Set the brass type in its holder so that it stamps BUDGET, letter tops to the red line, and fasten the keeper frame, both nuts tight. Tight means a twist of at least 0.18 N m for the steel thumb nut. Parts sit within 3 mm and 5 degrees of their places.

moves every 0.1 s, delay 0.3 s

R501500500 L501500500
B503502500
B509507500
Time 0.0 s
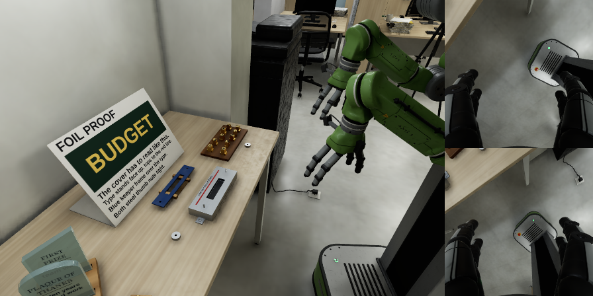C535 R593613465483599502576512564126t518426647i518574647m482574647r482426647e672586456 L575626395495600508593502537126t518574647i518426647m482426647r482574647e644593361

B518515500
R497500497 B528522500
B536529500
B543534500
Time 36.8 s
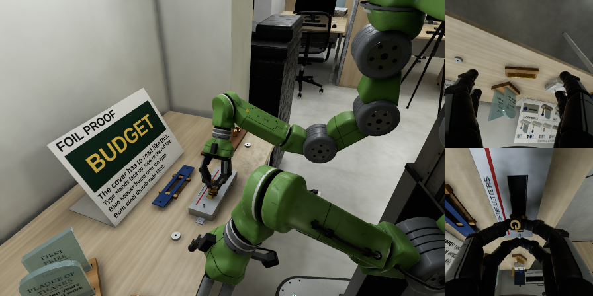C535 R489650410481587455592500461008t518484647i518508642m482505645r482496645e571619420 L486626315453588499501500400126t518574647i518426647m482426647r482574647e583607316

hold
hold
R500506495
R500499495
R500492495
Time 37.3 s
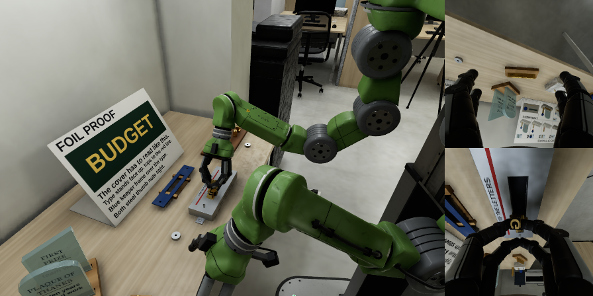C535 R489650410480587455592500461008t518484647i518508642m482505645r482496645e571619420 L486626315453588499501500400126t518574647i518426647m482426647r482574647e583607316

R500484496
R501478498i500464478
R502478500
R502486500
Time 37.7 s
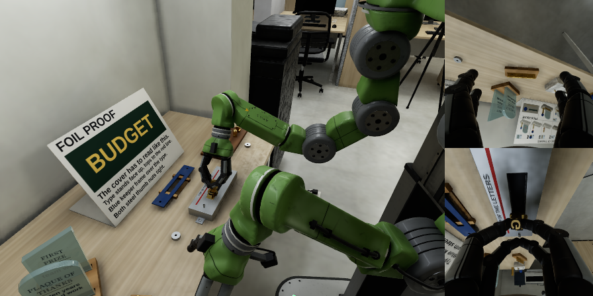C535 R489649409482587454592499461009t519485647i518509644m482505645r482496645e571619420 L485626314453588499501500400126t518574647i518426647m482426647r482574647e583607316

Rt499530483i500463476
hold
hold
hold
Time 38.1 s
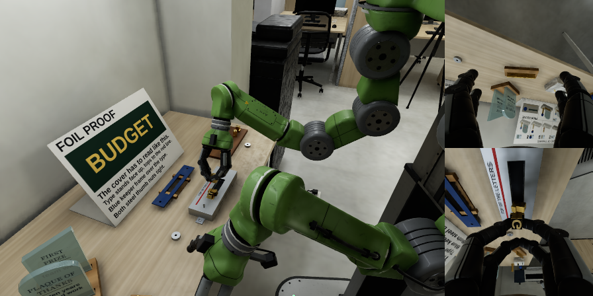C535 R489641408482587454592499461009t519485647i518510644m482505645r482496645e569616420 L485626314453588499501500400126t518574647i518426647m482426647r482574647e583607316

hold
R502499501
hold
hold
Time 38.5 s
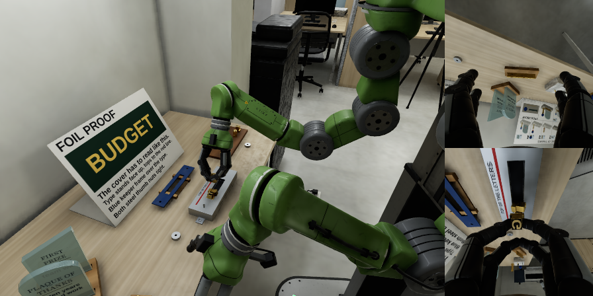C535 R488641408482587454592499462009t518485647i518510644m482505645r482496645e569616420 L485626314453588499501500400126t518574647i518426647m482426647r482574647e583607316

hold
R502501506505500498500
R502504514511500496500
R503508521516501495500t501530484i500462475
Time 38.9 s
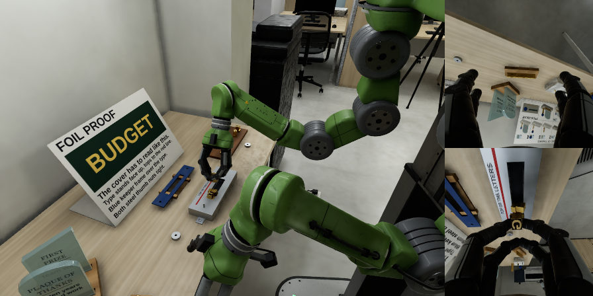C535 R489641409482587454592499462009t518485647i518510644m482505645r482496645e569616420 L485626314453588499501500400126t518574647i518426647m482426647r482574647e583607316

R504512527520501494500
R504515529522501493500
R503516528522500493500
R503513522517500494500
